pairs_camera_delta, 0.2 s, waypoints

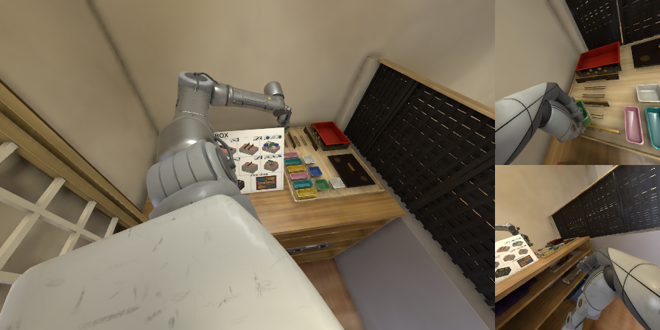R 151 567 351, -37 -23 90, 85 -47 23, 104, tips 9 -10 133, 25 112 135, 6 113 135, -11 113 131. L 187 -201 901, -5 73 68, -68 47 -56, 0, tips 17 -42 134, 25 -57 134, 7 -56 132, -11 -43 71. Base. Head 64 48. Camera 694, 0 -66 -75

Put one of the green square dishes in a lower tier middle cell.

R: position x=+1 y=+0 z=+0 rotation rx=+0.0 ry=-0.5 rz=+0.0 thumb thumb_x=+0 thumb_y=+0 thumb_z=+0 index index_x=+0 index_y=+0 index_z=+0 middle middle_x=+0 middle_y=+0 middle_z=+0 ring ring_x=+0 ring_y=+0 ring_z=+0 | L: position x=-150 y=-15 z=+13 rotation rx=-3.7 ry=+13.8 rz=+21.1 thumb thumb_x=+3 thumb_y=-14 thumb_z=-5 index index_x=-1 index_y=+6 index_z=-2 middle middle_x=-1 middle_y=+6 middle_z=-4 ring ring_x=+0 ring_y=+0 ring_z=-1 | base forward=+0 left=+0 turn_left=+0.0 | head pan=-0.4 tilt=-0.1
